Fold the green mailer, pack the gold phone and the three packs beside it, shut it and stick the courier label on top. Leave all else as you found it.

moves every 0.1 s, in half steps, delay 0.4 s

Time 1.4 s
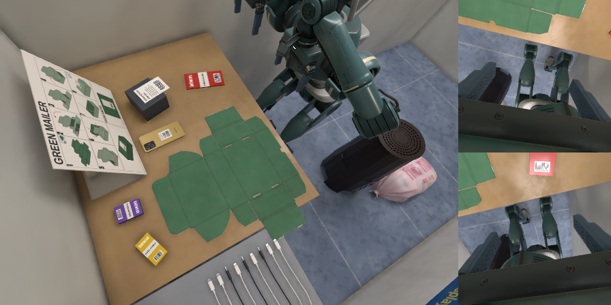C565 R524622428499600499454500589110e508603493 L557630377501600501454499589110e600609326

hold
R500496500 L500496500
R500488500e500488500 L500488500e500488500
R500474500e500474500 L500474500e500474500
R500462500e500462500 L500462500e500462500
R500452500e501456498 L500452500e499456502
R500450500e501454498 L500450500e499454502
R500452500e501454498 L500452500e499454502
R500456500e500456500 L500456500e500456500
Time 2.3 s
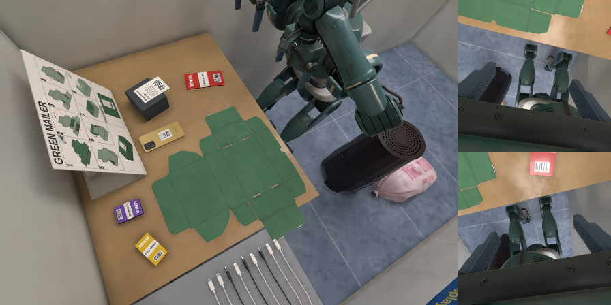C565 R524617428499600499454500589110e508598493 L556625377501600501453499589110e600605327

R500456500e500456500 L500456500e500456500
R500456500e500456500 L500456500e500456500
R500458500e500456500 L500456500e500456500
R500460500e500458500 L500458500e500458500
R500460500e500460500 L500460500e500460500
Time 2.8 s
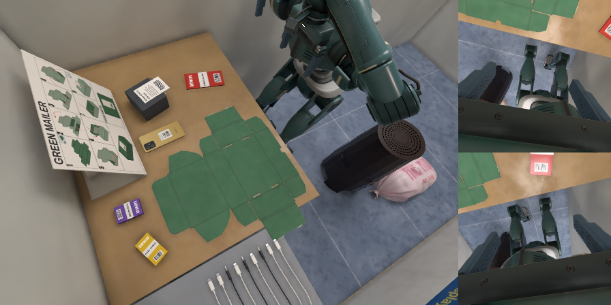C565 R524604428499600499454500589110e508586492 L556612377501600501454499589110e600592327

R500458500e500460500 L500460500e500460500
R500458500e500458500 L500460500e500458500
R500460500e500458500 L500460500e500458500
R500460500e500458500 L500460500e500458500
R500464500e499460502 L500464500e501460498
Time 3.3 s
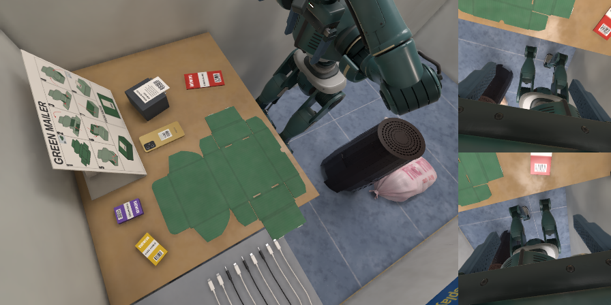C565 R524593428499600499454500589110e508574492 L556601377501600501454499589110e600581327

R500474500e496468503 L500474500e502468497
Re496484503 Le502484497
R500498500
hold
hold
